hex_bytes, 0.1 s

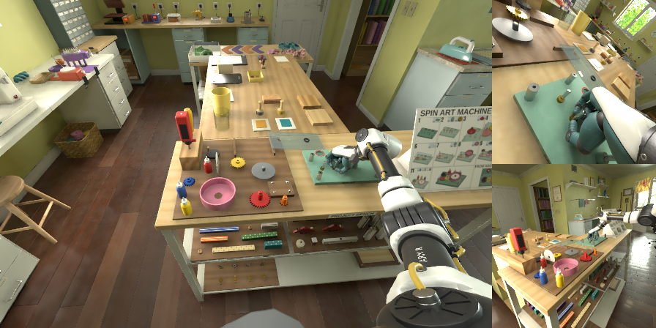R 354 603 612, -6 100 4, -51 -7 86, 3, tips 17 33 106, 19 58 108, 7 44 65, -10 42 57, -22 41 52. Base. Head -23 42. Camera 617, 0 69 73, 100 0 0

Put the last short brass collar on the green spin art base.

800800800800800800FA080D7F380080081A80D800800800800800800800800800800800800800800
